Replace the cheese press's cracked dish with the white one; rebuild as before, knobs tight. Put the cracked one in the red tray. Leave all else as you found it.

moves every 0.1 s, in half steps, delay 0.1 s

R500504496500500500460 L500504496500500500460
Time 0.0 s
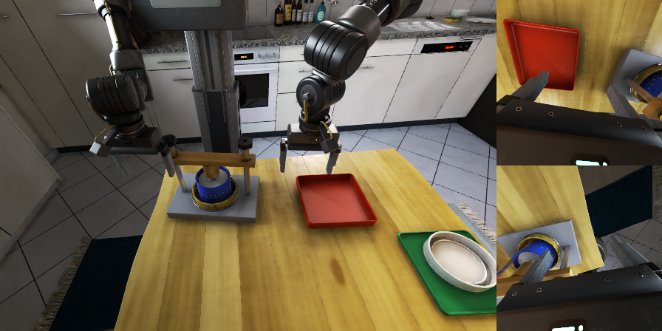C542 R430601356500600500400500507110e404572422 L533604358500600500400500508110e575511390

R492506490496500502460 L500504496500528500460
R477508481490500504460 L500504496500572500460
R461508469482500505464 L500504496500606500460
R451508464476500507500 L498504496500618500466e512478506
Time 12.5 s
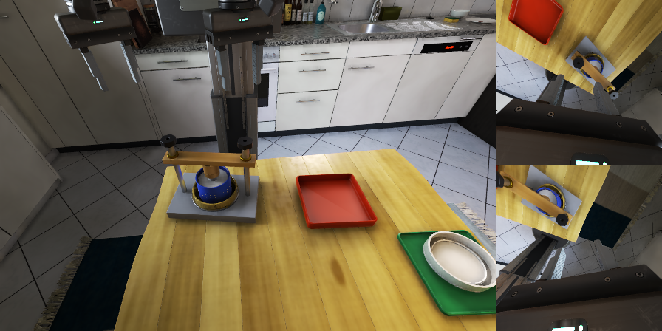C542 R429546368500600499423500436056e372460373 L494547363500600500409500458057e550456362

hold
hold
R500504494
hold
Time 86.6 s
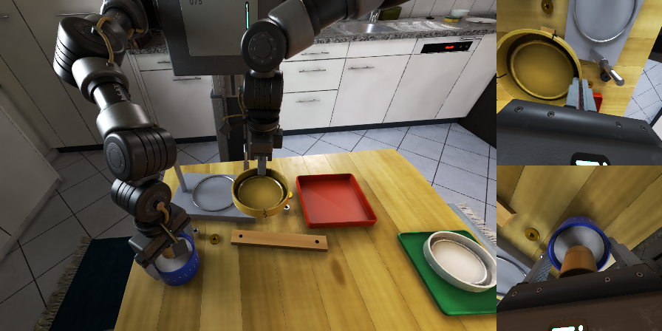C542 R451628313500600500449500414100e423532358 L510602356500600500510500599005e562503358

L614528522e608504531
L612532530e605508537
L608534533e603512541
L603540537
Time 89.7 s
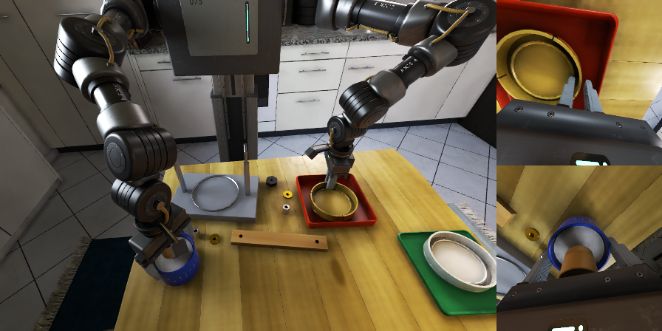C542 R451628313500600500449500414100e423532358 L560636375500600500509500600019e609532381

L512456484500494500500
L524450472500488500500
L547450453500484500500
L563454437502482500508e535454540
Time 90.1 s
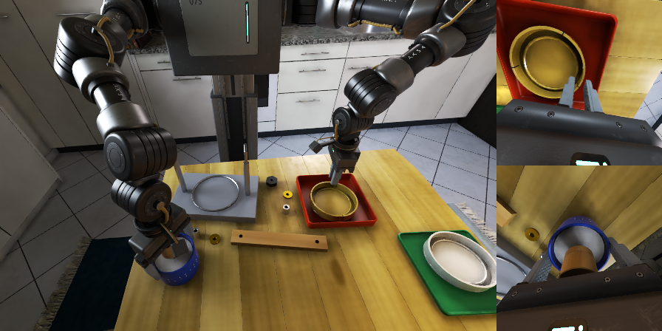C542 R450628313500600500449500414100e423533358 L563626371500600500504500600019e613525385

L575464427502480500500e533460540
L577472423500480500500e531468538
L581482423500480498500e524480530
L583488421500480498500e520484524
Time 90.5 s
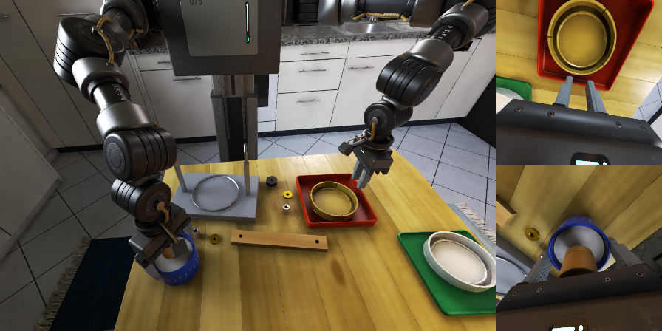C542 R451628313500600500449500414100e423532358 L575619359499600500493500600027e616521389

L585494421500478500500e514488518
L587500421500478500500
L585508421500478498500
L585516423500480498500
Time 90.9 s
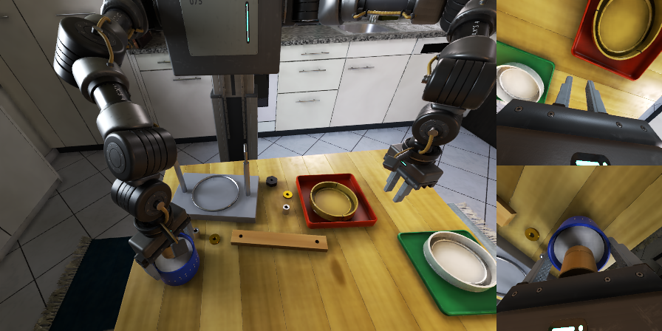C542 R451628313500600500449500414100e423532358 L594617343499600500477500597027e615520387

L585526423500480498500
L581536429500480498500
L565546443500482498500
L545550459500486498500
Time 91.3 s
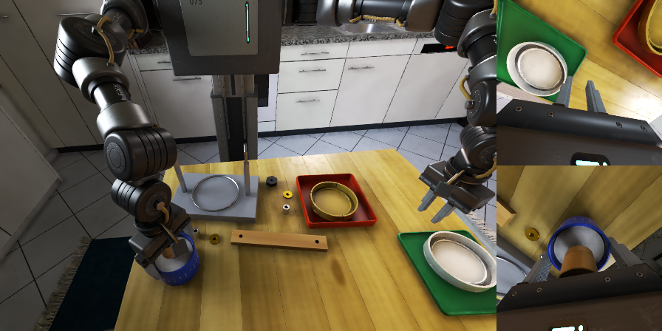C542 R451628313500600500449500414100e423532358 L608620331500600500465500594027e609524381

L524544476500492500500
L510532488500496500500
hold
L502510496
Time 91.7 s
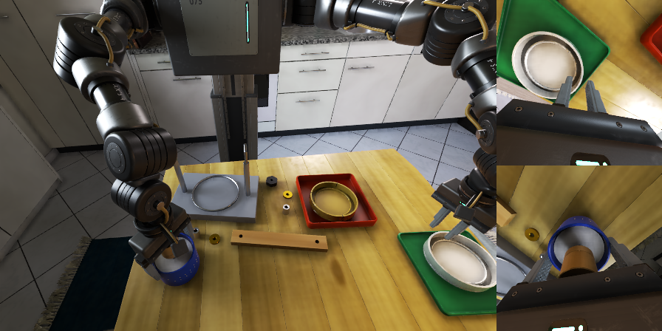C542 R451628313500600500449500414100e423532358 L614628326499600500459500591027e604531376

hold
hold
hold
L500514498
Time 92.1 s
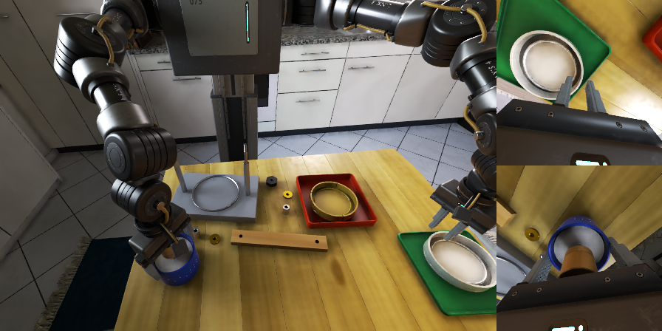C542 R451628313500600500449500414100e423532358 L614628326500600500459500591027e604531376

L498522502
L498530502
L502532498
L502532496
